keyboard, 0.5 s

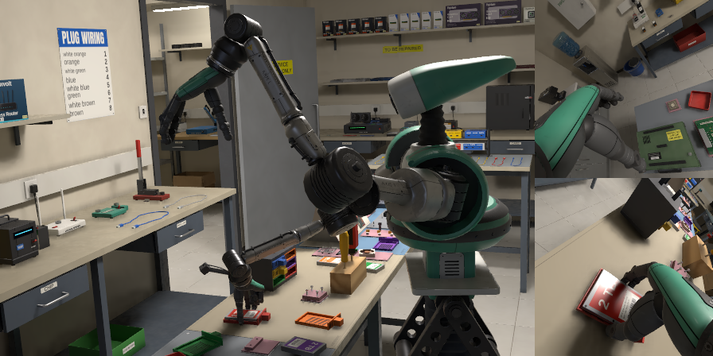R -105 748 1874, 0 100 1, 31 -1 95, 70, tips 15 4 125, 24 89 126, 6 90 125, -10 40 59, -21 39 54. L -142 138 1279, 0 100 0, 99 0 -15, 96, tips 15 12 123, 21 -106 124, 4 -106 125, -13 -107 122, -28 -104 102. Base. Camera 763, -1 18 98, 100 6 0

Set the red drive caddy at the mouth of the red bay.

R> d11 r42 w12 e1 x15 ring -1 1 -1 little 0 1 -1
